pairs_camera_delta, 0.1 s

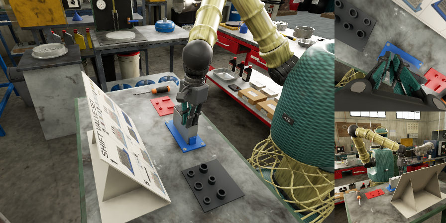R 80 30 693, -3 82 57, -59 -47 65, 9. Camera 554, 1 -81 -59

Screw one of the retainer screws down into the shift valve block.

position x=-2 y=-3 z=+5 rotation rx=+0.2 ry=+24.0 rz=+17.2 grip=-9
